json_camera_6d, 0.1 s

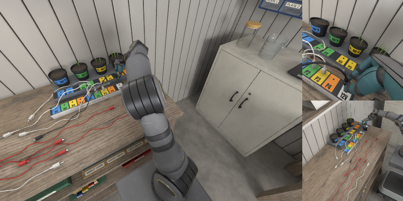R -177 -127 703, -33 77 55, -52 -64 57, 1, tips 9 29 105, 15 47 107, 6 38 53. Base. Head -30 49. Camera 570, 0 -66 -75
{"arm": {"position": [-0.177, -0.127, 0.703], "rotation": [-0.788, 0.098, -0.608, -0.520, -0.635, 0.571], "gripper": 0.001, "thumb": [0.009, 0.029, 0.105], "index": [0.015, 0.047, 0.107], "middle": [0.006, 0.038, 0.053]}, "base": [0.000, 0.000, 0.000], "head": [-0.532, 0.849]}

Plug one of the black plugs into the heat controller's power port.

{"arm": {"position": [-0.183, -0.146, 0.736], "rotation": [-0.672, -0.109, -0.733, -0.513, -0.645, 0.567], "gripper": 0.000, "thumb": [0.014, 0.051, 0.097], "index": [0.017, 0.026, 0.097], "middle": [0.006, 0.038, 0.053]}, "base": [0.000, 0.000, 0.000], "head": [-0.531, 0.849]}
